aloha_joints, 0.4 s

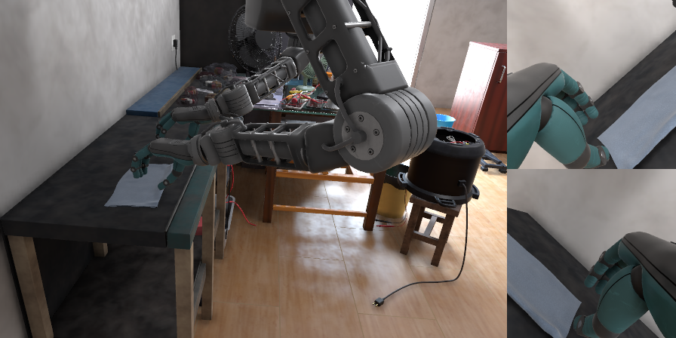R joints -37 35 -39 122 -73 -35 81, 279 -111 697, 49 6 -87, 83 27 49, 38, tips 15 20 124, 21 73 126, 4 73 125, -12 74 121. L joints -38 34 -39 122 -75 -36 82, 274 103 699, 49 -7 -87, -83 26 -49, 37, tips 15 -21 124, 21 -73 125, 4 -73 125, -13 -73 122. Torso joints 311. Base. Camera 57 886 1097, -1 -91 -42, -100 -2 6
[-0.657, 0.590, -0.683, 2.134, -1.315, -0.621, 1.425, 0.39, 0.015, -0.021, 0.124, 0.021, -0.073, 0.125, 0.004, -0.073, 0.125, -0.013, -0.073, 0.122, -0.641, 0.618, -0.676, 2.133, -1.283, -0.616, 1.414, 0.39, 0.015, 0.020, 0.124, 0.021, 0.073, 0.126, 0.004, 0.073, 0.125, -0.012, 0.074, 0.121, 0.311, 0.000, 0.000, 0.000]

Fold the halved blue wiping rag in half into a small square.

[-0.257, 0.999, -0.857, 2.319, -0.445, -0.562, 0.844, 0.39, 0.015, -0.021, 0.124, 0.021, -0.073, 0.125, 0.004, -0.073, 0.126, -0.013, -0.074, 0.121, -0.250, 1.024, -0.845, 2.308, -0.415, -0.544, 0.835, 0.39, 0.015, 0.020, 0.124, 0.021, 0.073, 0.126, 0.004, 0.073, 0.125, -0.013, 0.073, 0.122, 0.312, 0.000, 0.000, 0.000]
